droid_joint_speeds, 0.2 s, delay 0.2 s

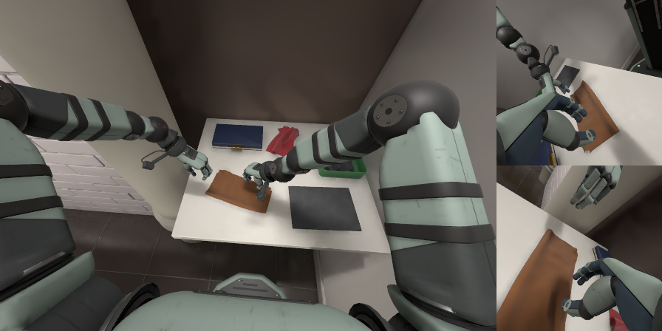R joints 120 -2 26 106 -1 14 -40, 477 17 71, 0 0 -100, 66 75 0, 36, tips 13 16 104, 20 64 105, 6 64 105, -8 34 56. L joints 131 30 11 101 -7 -41 -107, 458 199 132, 2 3 -100, 13 99 3, 24, tips 13 -21 104, 20 -58 106, 5 -58 106, -8 -33 56. Torso joints 787. Base. Head 5 54. Camera 128 7 670, 58 5 -81, 8 -100 0

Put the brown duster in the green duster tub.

[-0.07, -0.01, -0.03, -0.13, -0.21, -0.21, -0.32, 0.56, 0.000, 0.000, 0.000, 0.000, 0.000, 0.000, 0.000, 0.000, 0.000, 0.000, 0.000, 0.000, 0.27, 0.22, -0.13, 0.35, 0.13, 0.46, 0.38, 0.70, 0.000, 0.000, 0.000, 0.000, 0.000, 0.000, 0.000, 0.000, 0.000, 0.000, 0.000, 0.000, 0.000, 0.000, 0.000, 0.00, 0.00, 0.00]
